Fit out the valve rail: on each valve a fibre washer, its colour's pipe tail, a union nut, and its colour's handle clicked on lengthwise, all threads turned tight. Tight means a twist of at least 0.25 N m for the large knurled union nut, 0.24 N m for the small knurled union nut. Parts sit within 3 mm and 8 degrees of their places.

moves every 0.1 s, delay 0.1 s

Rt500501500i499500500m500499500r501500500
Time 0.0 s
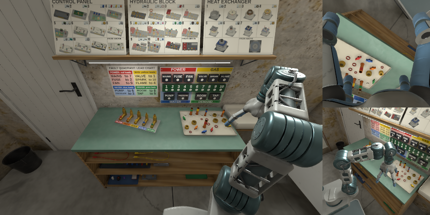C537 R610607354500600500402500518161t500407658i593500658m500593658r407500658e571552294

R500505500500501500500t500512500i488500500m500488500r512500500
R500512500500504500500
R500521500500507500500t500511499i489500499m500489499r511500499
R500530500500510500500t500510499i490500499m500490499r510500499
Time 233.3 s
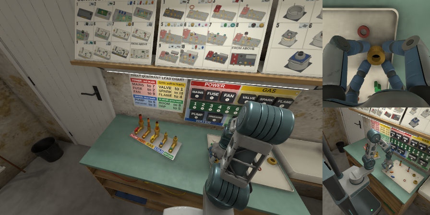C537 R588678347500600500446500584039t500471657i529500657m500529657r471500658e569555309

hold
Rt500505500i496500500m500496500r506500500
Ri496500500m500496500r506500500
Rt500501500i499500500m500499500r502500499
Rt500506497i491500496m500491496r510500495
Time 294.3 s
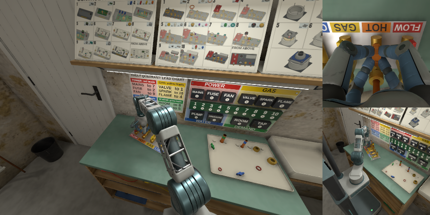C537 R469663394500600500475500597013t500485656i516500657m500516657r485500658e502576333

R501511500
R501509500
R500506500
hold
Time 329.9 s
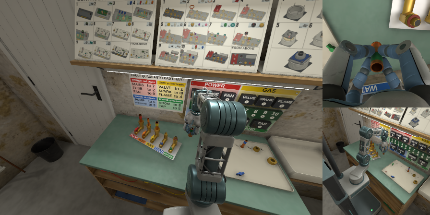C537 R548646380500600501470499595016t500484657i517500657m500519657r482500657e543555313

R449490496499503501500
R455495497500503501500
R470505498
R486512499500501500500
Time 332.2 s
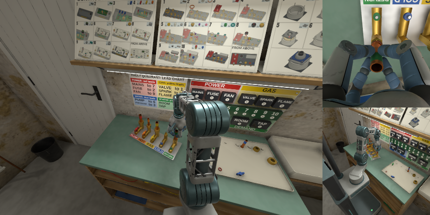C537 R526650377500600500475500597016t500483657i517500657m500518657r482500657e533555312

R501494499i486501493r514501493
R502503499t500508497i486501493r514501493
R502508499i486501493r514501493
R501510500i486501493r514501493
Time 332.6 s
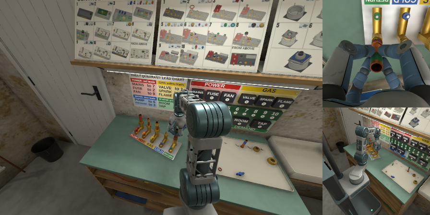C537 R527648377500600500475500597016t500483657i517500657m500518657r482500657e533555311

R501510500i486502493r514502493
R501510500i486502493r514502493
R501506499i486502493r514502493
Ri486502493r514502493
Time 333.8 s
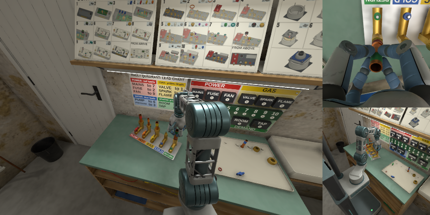C537 R527648377500600500475500597016t500483657i517500657m500518657r482500657e533555311

R497502503i486502493r514502493
R496508502i486502493r514502493
R498510501i486502493r514502493
R500511500i486502493r514502493
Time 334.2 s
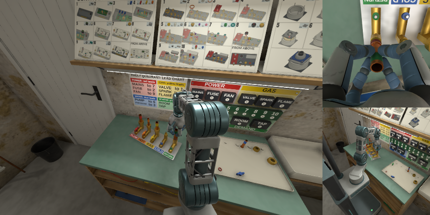C537 R526648378500600500475500597016t500483657i517500657m500518657r482500657e532555312

R500510500i486502493r514502493
R500506500i486502493r514502492
Ri486502493r514502493
Ri486502493r514502493
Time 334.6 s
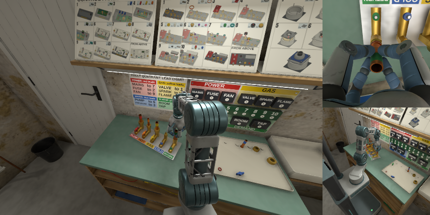C537 R526651378500600500475500597016t500483657i517500657m500518657r483500656e532555313

Ri486502493r514502493
R499504500i486502493r514502493
R499499500i486502493r514502493
R499493500i486502493r514502493
R500488500i486502493r514502493
R501486500i486502493r514502493
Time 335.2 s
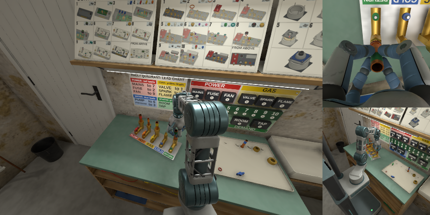C537 R526649378500600500475500597016t500483657i518500657m500518657r482500656e532555312

R502494500i486502493r514502493
R503503500i486502493r514502493
R503508500i486502493r514502493
R502509500i486502493r514502493
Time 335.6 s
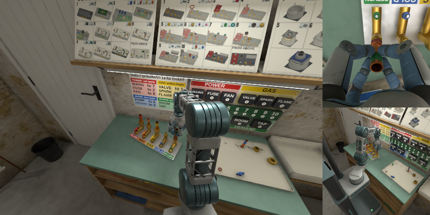C537 R527648378500600500475500597016t500483657i517500657m500518657r482500657e532555311

R501510500i486502493r514502493
R501510500i486502493r514502493
R500507500i486502493m500484491r514502493
Ri486502493r514502493
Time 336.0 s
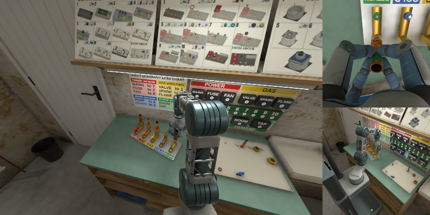C537 R527651378500600500475500597016t500483657i518500657m500518657r483500656e533555313

Ri486502493r514502493
Ri486502493r513502493
R501504500i486502493m500484492r513502493
R501499500i486502493r513502493
R502493500i486502493r513502493
R501488500i486502493r514502493
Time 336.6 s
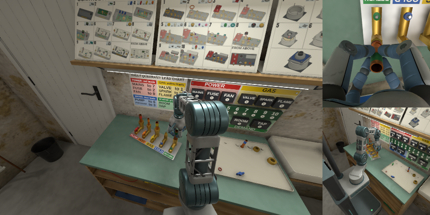C537 R527651378500600500475500597016t500483657i518500657m500518657r483500656e532555313

R500486500i486502493r514502493
R498493499i486502493r514502493
R497502498i486502493r514502493
R497508498i486502493r514502493
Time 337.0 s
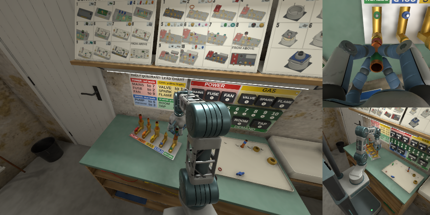C537 R526647378500600500475500597016t500483657i518500657m500518657r482500656e532555311

R498510500i486502493r514502493
R499511500i486502493r514502493
R500510499i486502493r514502493
R500506499i486502493r514502493
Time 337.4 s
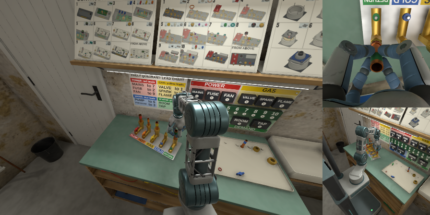C537 R526650377500600500475500597016t500483657i518500657m500518657r482500656e532555312

Ri486502493r514502493
Ri486502493r514502493
Ri486502493r514502493
R499504499i486502493r514502493
R499499499i486502493r514502493
R499493499i486502493r514502493
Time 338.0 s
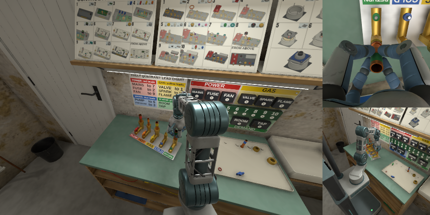C537 R526651378500600500475500597016t500483657i517500657m500518657r482500656e532555312

R499488499i486502493r514502493
R500486500i486502493r514502493
R501493502i486502493r514502493
R502502504i486502493r514502493
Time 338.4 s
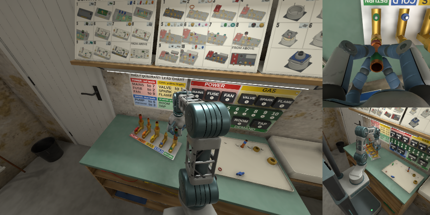C537 R526647377500600500475500597016t500483657i518500657m500518657r482500656e532555311

R502508503i486502493r514502493
R501510501i486502493r514502493
R500511500i486502493r514502494
R500510500i486502493r514502494
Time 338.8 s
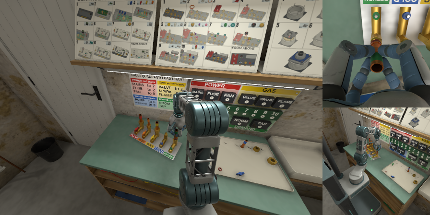C537 R526650378500600500475500597016t500483657i518500657m500518657r482500656e532555313

R500506500i486502493r514502493
R500505501i486502493r514502493
Ri486502493r514502493
Ri486502493r513502493
R500504501i486502493r513502493
R500499501i486502493r513502493
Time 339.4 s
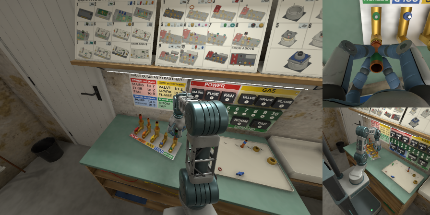C537 R526651378500600500475500597016t500483657i517500657m500518656r483500656e532556314

R500493501i486502493r513502493
R500488501i486502493r514502493
R501486500i486502493r514502493
R501493498i486502493r514502493
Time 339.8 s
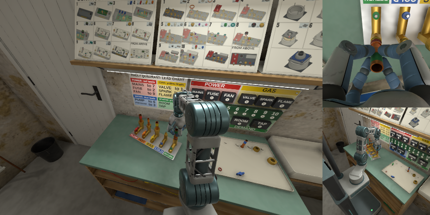C537 R526648378500600500475500597016t500483657i518500657m500518657r483500656e532555312

R500502495i486502493r514502493
R500508496i486502493r513502493
R500510498i486502493r513502493
R500511499i486502493r514502493
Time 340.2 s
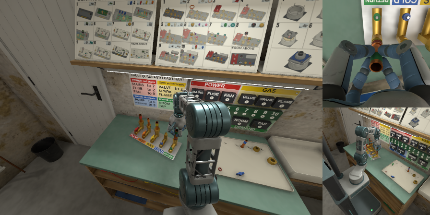C537 R526649377500600500475500597016t500483657i518500657m500518657r482500656e533555311

R500510499i486502493r514502493
R500507499i486502493r514502493
Ri486502493r513502493
Ri486502493r513502493
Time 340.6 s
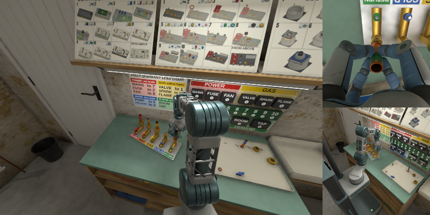C537 R526651377500600501475499597016t500483657i517500657m500518657r483500656e532555312

Ri486502493r513502493
R500504498i486502493r513502494
R500499498i486502493r513502494
R500493498i486502493r513502494
R500488499i486502493r514502493
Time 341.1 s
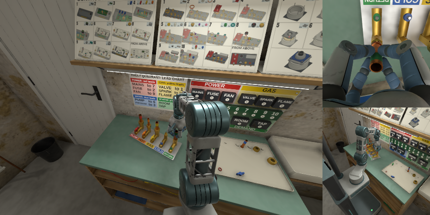C537 R526651377500600500475500597016t500483657i517500657m500518657r482500656e532555312

R500485500i486502493r514502493
Ri486502493r514502493
R501497500i486502493r514502493
Ri486502493r514502493
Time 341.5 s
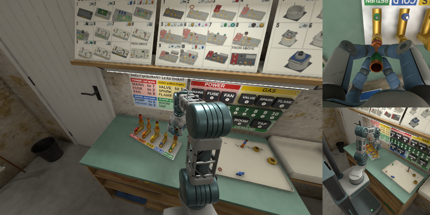C537 R526647377500600500475500597016t500483657i517500657m500518657r482500656e533555310

Ri486502493r514502493
Ri486502493r514502493
R499501501i486502493r514502493
R498503502i486502493r514502493
R498507501i486502493r514502493
